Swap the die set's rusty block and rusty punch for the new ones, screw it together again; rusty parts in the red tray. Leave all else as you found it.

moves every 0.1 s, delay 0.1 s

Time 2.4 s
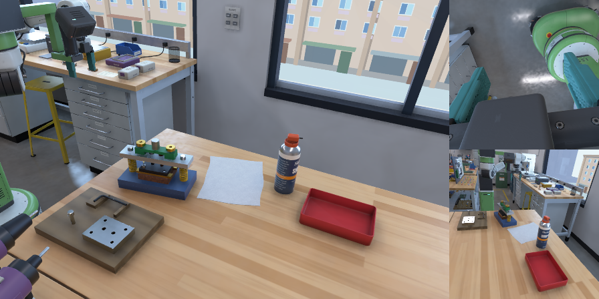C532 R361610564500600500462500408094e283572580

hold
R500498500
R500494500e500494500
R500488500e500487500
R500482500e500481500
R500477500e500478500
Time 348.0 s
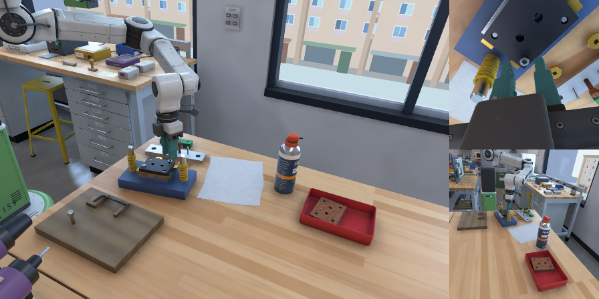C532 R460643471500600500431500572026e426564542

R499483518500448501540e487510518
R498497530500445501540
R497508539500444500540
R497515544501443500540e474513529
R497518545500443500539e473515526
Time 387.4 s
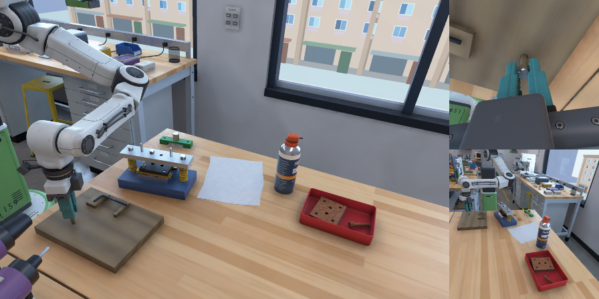C532 R402655411500600500513500401015e429591489

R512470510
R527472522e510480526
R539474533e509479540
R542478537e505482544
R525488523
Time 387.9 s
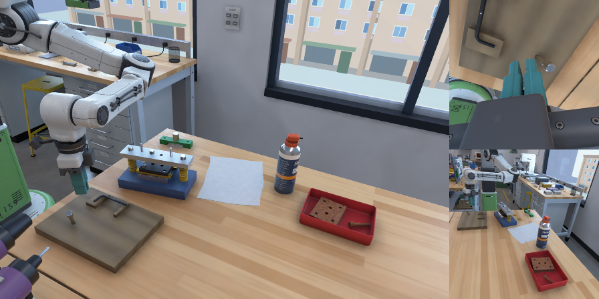C532 R413640419500600500513500401007e434583499

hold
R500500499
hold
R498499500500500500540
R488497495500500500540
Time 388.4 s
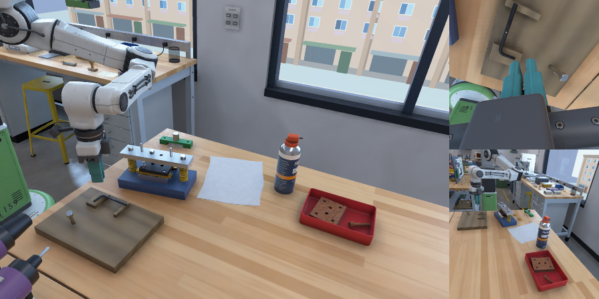C532 R419637425500600500513500401007e434580506

R474493488500500500540
R459491480500500500540
R448490476500500500540e500501458
R443493474500500500540
R444496474500500500540
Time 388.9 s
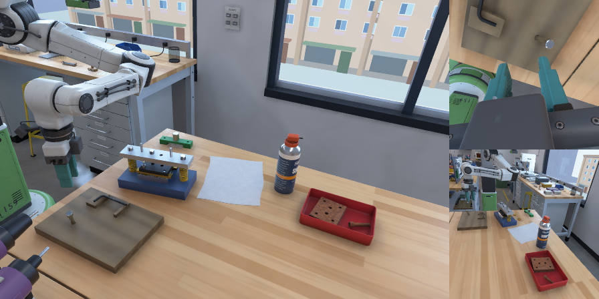C532 R400633416500600500513500401040e434581494

R454499479500500500540
R467500485500500500540
R483500492
R494500497
hold
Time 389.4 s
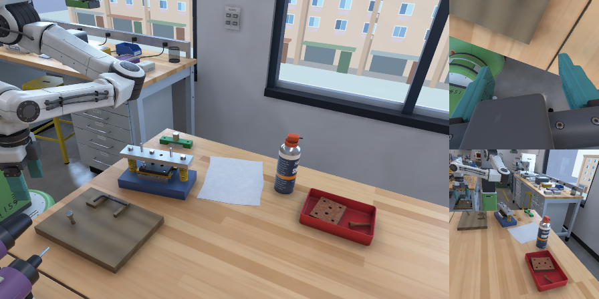C532 R383633408500600500513500401085e430584475

hold
hold
hold
R511507502500500500472
R524514504500499500500e504501519
R538521505500498500500e504502526
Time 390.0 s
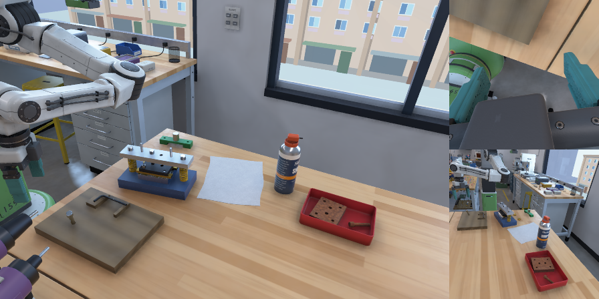C532 R384634409500600500513500401094e430585476

R543524506500498500500e502505527
R534526505e500507522
R521525503500499500500e498508513
R509524501e497509506
R503524501
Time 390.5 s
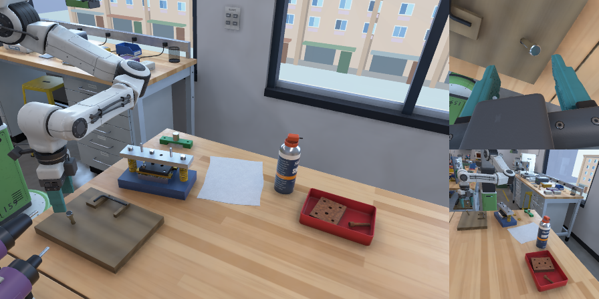C532 R401646411500600500515500401066e431587487

R500523500
R500519500500500500460
R500511500500500500460
R500503500500500500460
R500500500500500500460
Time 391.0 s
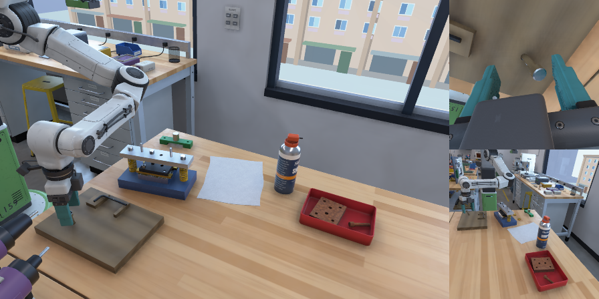C532 R402657411500600500516501401064e429592488

R499499500500500500468
hold
R500499500
hold
hold
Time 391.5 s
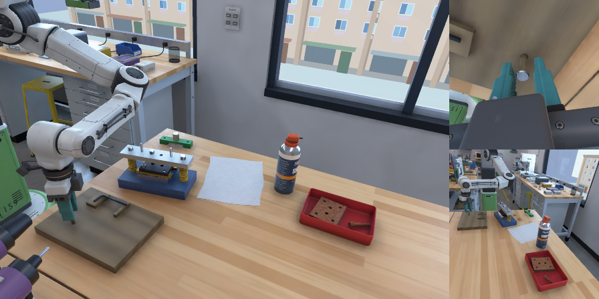C532 R402656411500600500515500401026e429592488

hold
hold
hold
hold
hold
